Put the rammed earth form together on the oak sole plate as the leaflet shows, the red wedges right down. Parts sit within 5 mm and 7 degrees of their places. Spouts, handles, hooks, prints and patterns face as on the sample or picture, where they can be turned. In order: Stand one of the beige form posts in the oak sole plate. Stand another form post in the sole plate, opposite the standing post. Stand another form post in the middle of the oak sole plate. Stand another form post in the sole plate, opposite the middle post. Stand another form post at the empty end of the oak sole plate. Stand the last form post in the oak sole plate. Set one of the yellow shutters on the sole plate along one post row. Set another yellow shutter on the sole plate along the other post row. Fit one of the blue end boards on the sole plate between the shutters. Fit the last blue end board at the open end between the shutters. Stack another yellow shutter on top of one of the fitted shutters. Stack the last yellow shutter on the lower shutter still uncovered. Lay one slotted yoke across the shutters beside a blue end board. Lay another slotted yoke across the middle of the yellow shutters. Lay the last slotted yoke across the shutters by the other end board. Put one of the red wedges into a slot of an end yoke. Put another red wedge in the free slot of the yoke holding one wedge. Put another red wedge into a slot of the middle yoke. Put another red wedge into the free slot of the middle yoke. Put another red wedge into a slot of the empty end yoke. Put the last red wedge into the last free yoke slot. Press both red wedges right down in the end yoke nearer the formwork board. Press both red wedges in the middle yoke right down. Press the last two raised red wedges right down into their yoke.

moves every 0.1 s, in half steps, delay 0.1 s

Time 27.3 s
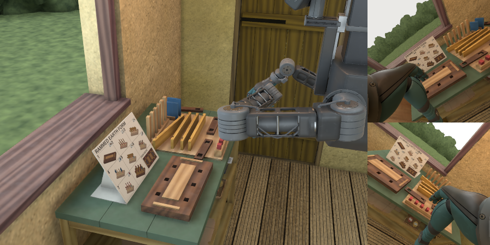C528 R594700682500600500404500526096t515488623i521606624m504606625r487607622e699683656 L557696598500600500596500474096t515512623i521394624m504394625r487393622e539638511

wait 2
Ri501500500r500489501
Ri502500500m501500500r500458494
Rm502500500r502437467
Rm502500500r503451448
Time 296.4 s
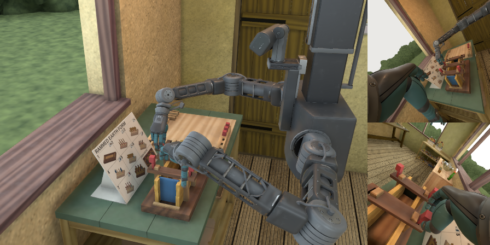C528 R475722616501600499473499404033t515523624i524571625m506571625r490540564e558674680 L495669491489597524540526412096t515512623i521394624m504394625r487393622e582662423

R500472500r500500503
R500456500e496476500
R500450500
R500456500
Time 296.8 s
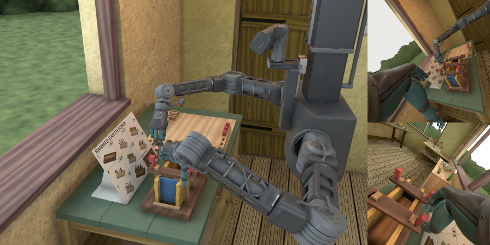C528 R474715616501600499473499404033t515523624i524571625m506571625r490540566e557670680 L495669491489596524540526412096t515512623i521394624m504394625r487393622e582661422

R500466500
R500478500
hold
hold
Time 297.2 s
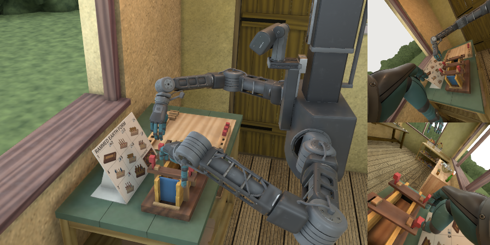C528 R474710616501600499473499404033t515523624i524571625m506571625r490540566e557668680 L495669491489597524540526412096t515512623i521394624m504394625r487393622e582661422

hold
Re502492501
R501500498500498500500e500476500 Le500502500
Re500464500 Le499504502
R500500500e498466499
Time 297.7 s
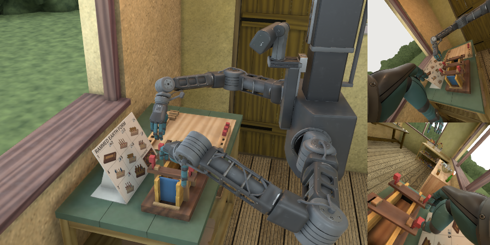C528 R475710616501600499474500404033t515523624i524571625m506571625r490540566e557664680 L495669491489597524540526412096t515512623i521394624m504394625r487393622e582661422

Re501462498 Le500498500
Re498466496
hold
hold
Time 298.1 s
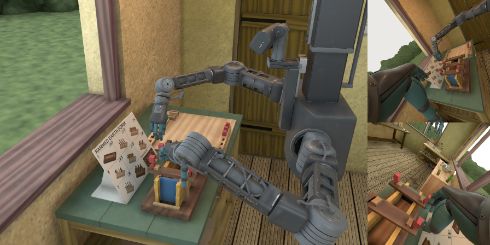C528 R475710616502600499474500404033t515523624i524571625m506571625r490540566e557658680 L495669491489597524540526412096t515512623i521394624m504394625r487393622e582661422

hold
hold
R517494521500502500500e521490519
R536490544500506500500
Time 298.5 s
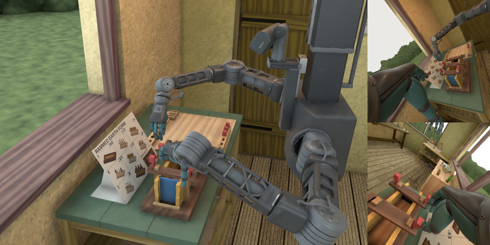C528 R475710616502600499474500404033t515523624i524571625m506571625r490540566e559657681 L495669491489597524540526412096t515512623i521394624m504394625r487393622e582661422

R555494569500514500500
R566502578500522500500
R569508581500530500500
R566512578500536500500e602502556
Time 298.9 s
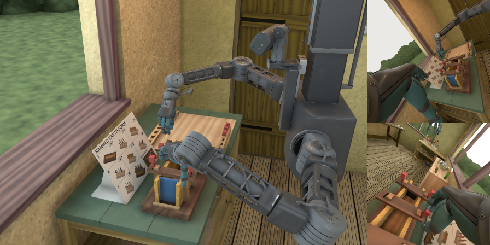C528 R487709631501600499462499408033t515523624i524571625m506571625r490540566e576658695 L495669491489597524540526412096t515512623i521394624m504394625r487393622e582662423

R564514577500538500500
R564514577502538501500
R566518578502538501500
R564520577500538500500
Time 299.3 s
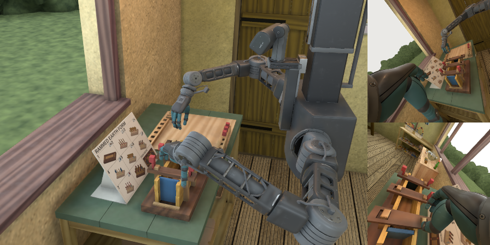C528 R502712650499600499435499424033t515523624i524571625m506571625r490540566e599660704 L495669491489597524540526412096t515512623i521394624m504394625r487393622e582661422

R564522577500536500500
R565522576500536500500
R564524575500538500500
R564526575500538500500
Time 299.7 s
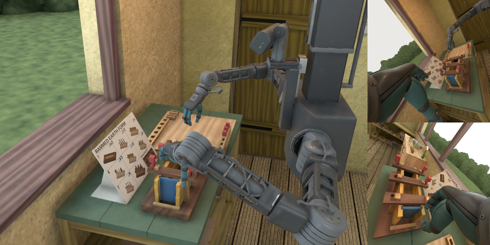C528 R514716664499600499419498442033t515523624i524571625m506571625r490540566e621666706 L495669491489597524540526412096t515512623i521394624m504394625r487393622e582661422

R563528576502538501500e596530484
R563528576502538501500e597528479
R562532573499538502500
R564534575500538500500
